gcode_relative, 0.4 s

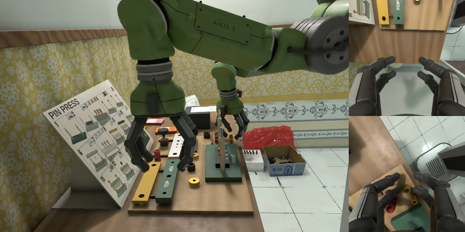R 322 -184 41, -10 -18 -98, -86 50 0, 27, tips 18 -21 147, 18 22 147, -18 22 147, -18 -22 147. L 485 321 196, 0 0 -100, -100 0 0, 50, tips 18 33 147, 18 -33 146, -18 -33 146, -18 33 146. Base. Camera 393 753 420, 14 -94 -31, -99 -12 -9

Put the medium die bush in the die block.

T1 G91 G1 X0.0 Y0.0 Z0.0 A0.0 B0.0 C0.0 S16.3
T1 M100 (thumb) 0.0 6.3 0.0
T1 M100 (index) 0.0 -6.1 0.1
T1 M100 (middle) 0.0 -6.2 0.0
T1 M100 (ring) 0.0 6.2 0.0
T2 G91 G1 X0.0 Y0.0 Z0.0 A0.0 B0.0 C0.0 S49.7
